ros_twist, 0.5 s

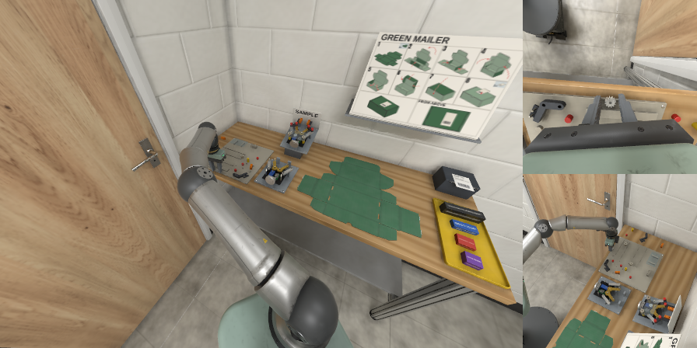R 714 99 19, 0 0 -100, 64 77 0, 31. Base. Head -21 44. Camera 9 121 627, 67 -26 -69, -36 -93 0

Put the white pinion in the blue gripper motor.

twist: {linear: {x: -0.002, y: -0.001, z: -0.005}, angular: {x: 0.00, y: 0.00, z: 0.00}}
gripper: {position: 0.000}
cmd_vel: {linear: {x: 0.000, y: 0.000}, angular: {z: 0.000}}
head: {pan: 0.00, tilt: 0.00}
